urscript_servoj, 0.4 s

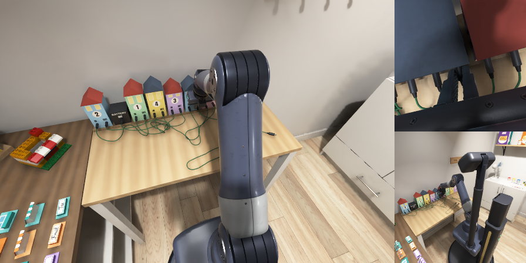R joints 7 41 74 5 40 -9, 658 -59 49, 41 0 -91, -1 -100 -1, 11. Torso joints 326. Base. Head -16 48. Camera 16 131 601, 64 -19 -74, -28 -96 0
servoj([0.1184, 0.7234, 1.2919, 0.0823, 0.7051, -0.1596])
rq_move(230)
set_torso([0.326])
set_base([0.000, 0.000, 0.0000])
set_head([-0.2862, 0.8335])

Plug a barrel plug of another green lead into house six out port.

servoj([0.1179, 0.7168, 1.3090, 0.0793, 0.6801, -0.1592])
rq_move(200)
set_base([0.000, 0.000, 0.0002])
